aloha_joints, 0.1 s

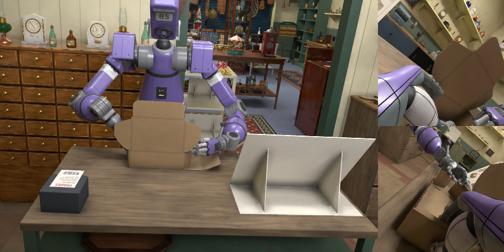R joints 55 36 -31 100 82 -78 -53, 458 -103 44, 4 13 -99, 5 99 13, 20, tips 15 29 125, 23 63 125, 6 63 125, -10 42 55. L joints 25 41 -18 94 139 -39 -22, 459 126 77, -3 -100 -8, -99 4 -13, 52, tips 18 -20 124, 21 -87 126, 6 -88 126, -10 -41 64. Torso joints 447. Base. Camera 1776 22 630, -94 7 -33, 5 100 7
[0.433, 0.709, -0.318, 1.641, 2.433, -0.689, -0.380, 0.55, 0.018, -0.020, 0.124, 0.021, -0.087, 0.126, 0.006, -0.088, 0.126, -0.010, -0.041, 0.064, 0.953, 0.635, -0.543, 1.748, 1.426, -1.366, -0.932, 0.21, 0.015, 0.029, 0.125, 0.023, 0.063, 0.125, 0.006, 0.063, 0.125, -0.010, 0.042, 0.055, 0.447, 0.000, 0.000, 0.000]

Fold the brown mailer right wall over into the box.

[0.440, 0.711, -0.327, 1.634, 2.429, -0.685, -0.370, 0.54, 0.016, -0.019, 0.124, 0.021, -0.086, 0.126, 0.004, -0.085, 0.126, -0.010, -0.041, 0.063, 0.950, 0.621, -0.553, 1.704, 1.433, -1.371, -0.951, 0.19, 0.015, 0.031, 0.124, 0.023, 0.064, 0.125, 0.006, 0.064, 0.125, -0.010, 0.041, 0.062, 0.446, 0.000, 0.000, 0.000]
